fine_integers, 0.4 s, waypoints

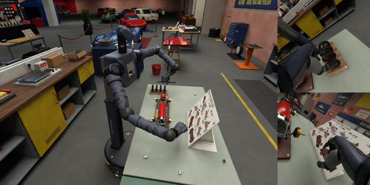R 618 -231 89, 15 50 -85, 27 81 53, 35, tips 15 13 124, 14 81 126, 6 43 74, -10 40 66, -22 39 59. L 319 420 134, -3 10 -99, 97 24 0, 13, tips 15 -27 124, 16 -67 125, 6 -44 75, -10 -40 66, -22 -39 59. Base. Camera 700 -1112 892, -37 79 -49, 91 41 -3
61803,-23064,8882,4604,29192,8331,3458,1459,1258,12424,1448,8088,12585,639,4343,7396,-985,4049,6624,-2174,3930,5929,31943,41984,13355,-18826,-24099,-953,1349,1516,-2690,12391,1552,-6719,12528,637,-4360,7461,-980,-4031,6621,-2156,-3887,5945,0,0,0

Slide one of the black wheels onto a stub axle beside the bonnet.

61825,-23042,8882,4606,29193,8334,3460,1462,1266,12426,1448,8107,12586,640,4344,7407,-987,4084,6552,-2107,3956,5875,31986,42817,7842,-18807,-24078,-1095,1377,1518,-2660,12397,1540,-6741,12527,546,-4360,7420,-982,-4035,6636,-2164,-3943,5933,2,0,-5
